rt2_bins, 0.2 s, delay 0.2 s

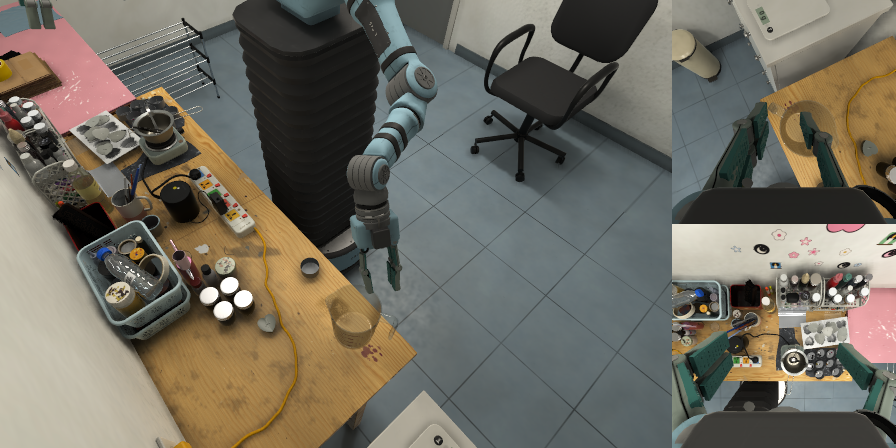R 612 -212 533, 33 0 -94, 0 -100 0, 120. L 361 677 261, 20 47 -86, 90 -44 -3, 40. Camera 668 895 976, -38 -44 -82, -76 65 0

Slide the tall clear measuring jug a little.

0 128 128 128 128 128 128 0 127 127 126 126 128 131 170
